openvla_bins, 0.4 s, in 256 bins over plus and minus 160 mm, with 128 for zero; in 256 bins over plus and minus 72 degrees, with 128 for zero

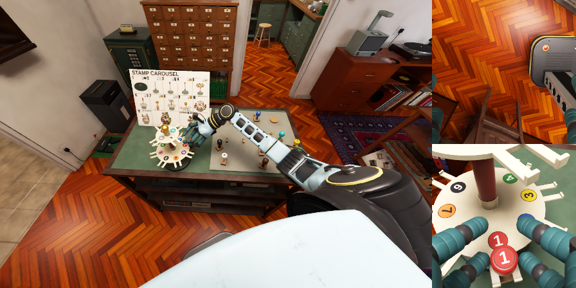R -126 -22 651, -81 46 37, -17 -78 60, 23, tips 19 -21 131, 19 19 130, -19 21 131, -19 -21 131. L -509 179 143, 0 61 79, 90 -34 27, 112, tips 19 66 131, 19 -66 131, -19 -66 131, -19 66 131. Base. Head -26 52. Camera 622, 0 -61 -79

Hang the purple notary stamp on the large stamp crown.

128 127 128 128 128 128 94 128 128 128 128 128 128 128 129 128 128 127 128 128 128 128 128 128 128 255 128 128 128 128 128 128 128 128 128 128 128 128 128 128 128 128 128
